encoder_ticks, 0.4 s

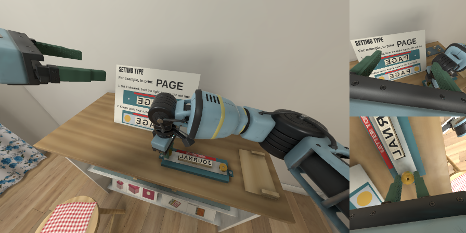R joints 113 7 -84 93 -98 97 -163, 465 31 873, 2 -3 -100, -92 38 -3, 27. L joints 93 51 -15 132 -104 82 17, 482 205 1190, 74 -56 -37, -65 -74 -17, 110. Torso joints 363. Base. Camera 214 2 1272, 75 2 -66, 2 -100 0
3333,2131,1093,3102,933,3151,194,27,3108,2624,1879,3550,861,2981,2246,110,363,0,0,2048

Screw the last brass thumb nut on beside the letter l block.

3324,2132,1085,3101,923,3142,193,23,3108,2624,1879,3550,861,2981,2246,110,363,0,0,2048
